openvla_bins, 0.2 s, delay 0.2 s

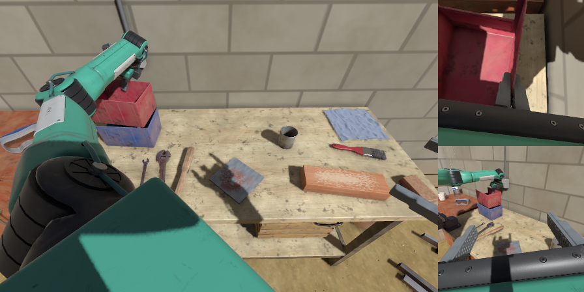R 319 35 335, -64 -51 58, 75 -59 30, 110. L -409 -257 916, -48 56 68, 16 -70 70, 3. Camera 717, 0 -69 -73

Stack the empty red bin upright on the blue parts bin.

128 128 128 128 128 128 255 128 130 129 128 128 128 0
